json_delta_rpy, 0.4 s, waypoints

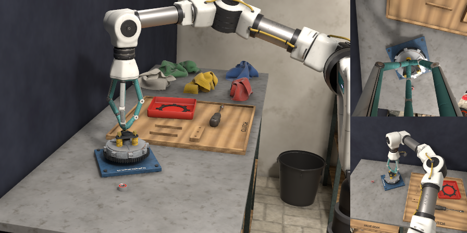R 675 -17 106, 0 0 -100, -94 34 0, 0, tips 0 -5 197, 5 2 198, -5 3 198. Base. Camera 274 1241 609, 18 -92 -34, -98 -20 2

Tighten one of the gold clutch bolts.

{"arm": {"position": {"x": -0.1, "y": -0.7, "z": -2.2}, "rotation": {"roll": -0.4, "pitch": 0.2, "yaw": -60.7}, "thumb": {"thumb_x": 0.0, "thumb_y": -3.1, "thumb_z": 2.0}, "index": {"index_x": -0.1, "index_y": 0.9, "index_z": 1.1}, "middle": {"middle_x": 0.0, "middle_y": -0.1, "middle_z": 1.1}}}
